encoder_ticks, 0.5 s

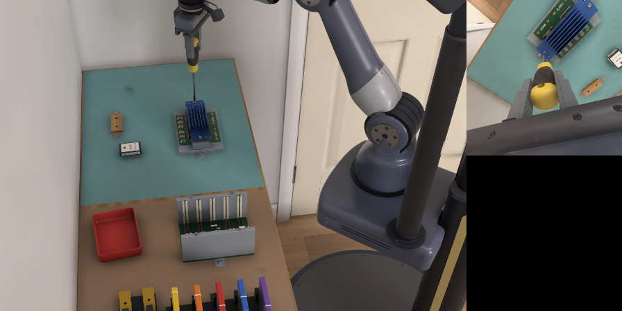R joints -1 42 54 0 84 -9, 615 14 220, 1 0 -100, -17 98 0, 31. Torso joints 482. Base. Camera -256 1214 1245, 38 -61 -69, -85 -53 0
2033,2526,2658,2051,3003,1949,31,482,0,0,2048

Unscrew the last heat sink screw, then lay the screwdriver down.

2030,2528,2655,2051,3005,2715,0,482,0,0,2048
